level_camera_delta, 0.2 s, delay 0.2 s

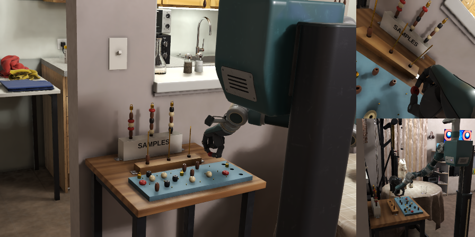R 142 517 1411, -2 100 5, -50 -6 86, 8, tips 18 30 107, 18 62 108, 6 44 67, -10 40 60, -21 40 54. Base. Camera 574, 1 26 96, 100 -5 0

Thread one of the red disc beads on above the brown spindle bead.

R420450484499499499492t500503498i501495498m500501498r500501498l500501498 B500500500
